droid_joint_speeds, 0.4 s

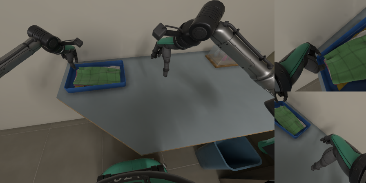R joints 53 53 -36 127 53 -88 45, 476 -160 180, -1 8 -100, 99 16 0, 96, tips 15 -12 123, 21 104 125, 4 106 125, -13 106 122, -28 104 102. L joints 69 43 -60 82 45 -67 34, 651 240 82, 0 7 -100, -100 3 0, 21, tips 15 -22 124, 15 -72 125, 6 -44 74, -10 -41 66, -22 -39 59. Torso joints 247. Base. Head -9 46. Camera 131 -12 471, 60 -10 -80, -15 -99 2

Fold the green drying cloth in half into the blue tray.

[0.00, 0.00, 0.00, 0.00, 0.00, 0.00, 0.00, 0.00, 0.000, 0.000, 0.000, 0.000, 0.000, 0.000, 0.000, 0.000, 0.000, 0.000, 0.000, 0.000, 0.000, 0.000, 0.000, 0.02, 0.06, 0.04, 0.12, 0.03, -0.09, 0.02, 0.65, 0.000, 0.017, 0.000, 0.000, -0.015, 0.000, 0.000, 0.000, 0.000, 0.000, 0.000, 0.000, 0.000, 0.000, 0.000, 0.000, 0.000, 0.000, 0.000, 0.00, 0.00]
